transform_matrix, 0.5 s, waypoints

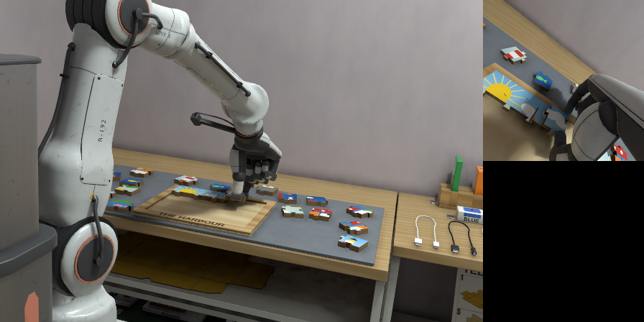R 634 -108 30, 2 2 -100, 100 0 2, 23, tips 24 37 155, 24 98 157, 9 64 89, -14 61 80, -31 59 73. Base. Camera -592 -445 434, 93 27 -24, 29 -95 8
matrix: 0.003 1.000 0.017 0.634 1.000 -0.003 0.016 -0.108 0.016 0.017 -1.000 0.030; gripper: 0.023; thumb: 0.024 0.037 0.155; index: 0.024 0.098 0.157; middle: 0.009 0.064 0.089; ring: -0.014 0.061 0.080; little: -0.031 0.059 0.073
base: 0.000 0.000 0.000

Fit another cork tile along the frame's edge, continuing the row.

matrix: 0.015 1.000 0.013 0.634 1.000 -0.016 0.023 -0.108 0.023 0.013 -1.000 0.024; gripper: 0.008; thumb: 0.025 0.051 0.150; index: 0.026 0.084 0.151; middle: 0.009 0.063 0.090; ring: -0.014 0.062 0.079; little: -0.030 0.059 0.073
